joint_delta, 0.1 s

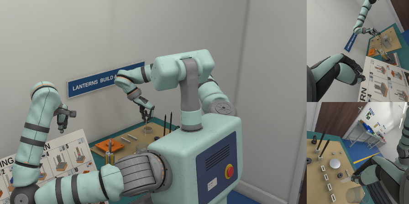R joints 115 62 -111 84 -106 136 -35, 475 -296 167, -1 -1 -100, -94 -35 1, 0, tips 13 33 104, 15 43 105, 5 37 55. L joints 60 52 8 123 139 -132 59, 426 199 324, 10 -14 -99, -58 80 -17, 9, tips 13 -29 105, 18 -50 105, 4 -50 106. Torso joints 202. Base. Camera -573 1013 957, 57 -73 -39, -78 -63 5

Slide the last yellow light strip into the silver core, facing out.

R533451523543475531464501t501507498i500493498m500500501 L501501500500501500500499i500500499m500500500 B500500500
